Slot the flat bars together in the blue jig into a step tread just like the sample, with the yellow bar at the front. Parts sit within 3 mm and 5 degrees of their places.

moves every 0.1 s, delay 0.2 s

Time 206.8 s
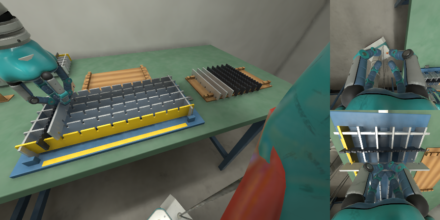C544 R436548304498600507544494590003t500493622i507500622m500509622r491500622e505490327 L379530219501600500416500554027t500520623i520500623m500480623r480500623e382451151 E456544

R499502500i474501479r524501482
R498502500i474501479r524501482
R501502499i474501479r524501482
R503502498i474501479r524501482
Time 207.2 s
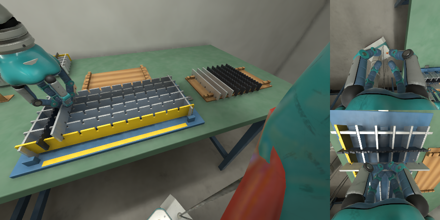C544 R436550304498600507544494590003t500493622i508500622m500509622r491500622e505490327 L379530219501600500416500554027t500520623i520500623m500480623r480500623e382451151 E456544

R502502499i474501479r524501482
R499502500i474501479r524501482
R498502500t500515490i474501480r524502483
R500502500i474501480r524502483
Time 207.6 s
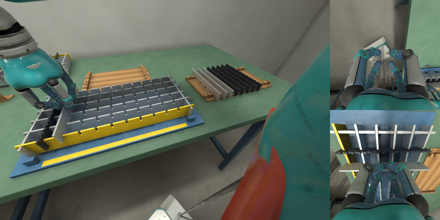C544 R437551303498600507544494590003t500493622i507500622m500509622r491500622e505491327 L379530219500600500416500554027t500520623i520500623m500480623r480500623e382451151 E456544

R503502499499500500500i474502479r524502482
R503502500497500499500i474502479r524502482
R501503501496500499500i474502479r524502482
R500505501497500499500i474502479r524502482
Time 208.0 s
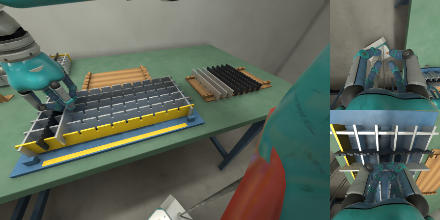C544 R437553303498600506544495590003t500492622i508500622m500509622r491500622e505492327 L379530219501600500416500554027t500520623i520500623m500480623r480500623e382451151 E456544

R500504501497501499500t500510494i482501488m500482489r517501490
Rt500503499i495500498m500495498r504500498
R501498500t500499500i501500500m500501500r499500500
Rt500498500i502500500m500502500r498500500
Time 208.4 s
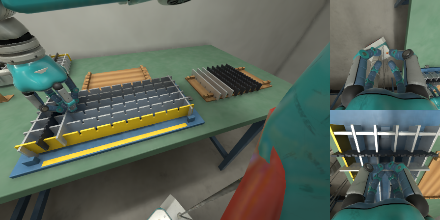C544 R436555304500600501544499590003t500492622i508500622m500509622r491500622e505493326 L379530219500600500416500554027t500520623i520500623m500480623r480500623e382451151 E456544

Rt500498499i502500499m500502499r498500499
Rt500498499
Ri501500500m500501500
Ri501500500m500501500r499500500
